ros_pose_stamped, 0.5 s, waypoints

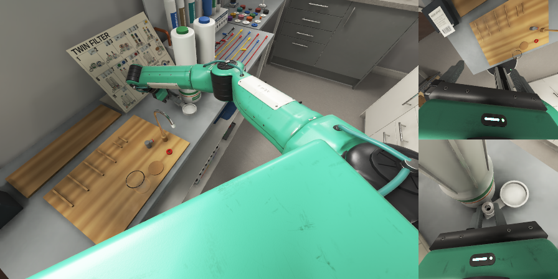R 724 -145 35, -2 -65 -76, -100 3 1, 26. L 403 300 384, 0 0 -100, 0 -100 0, 110. Base. Head -25 57. Camera 119 -28 580, 49 -24 -84, -43 -90 0
right_pose: {position: {x: 0.7244, y: -0.1449, z: 0.0345}, orientation: {x: 0.656, y: -0.672, z: 0.238, w: 0.248}}
right_gripper: {position: 0.0259}
left_pose: {position: {x: 0.4029, y: 0.2998, z: 0.3839}, orientation: {x: 1.000, y: 0.001, z: -0.001, w: 0.000}}
left_gripper: {position: 0.1100}
base: {forward: 0.0000, left: 0.0000, turn_left: 0.000}
head: {pan: -0.444, tilt: 0.989}

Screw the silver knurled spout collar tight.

right_pose: {position: {x: 0.7236, y: -0.1462, z: 0.0346}, orientation: {x: 0.650, y: -0.677, z: 0.236, w: 0.251}}
right_gripper: {position: 0.0409}
left_pose: {position: {x: 0.4026, y: 0.2997, z: 0.3840}, orientation: {x: 1.000, y: 0.001, z: -0.001, w: 0.001}}
head: {pan: -0.443, tilt: 0.988}
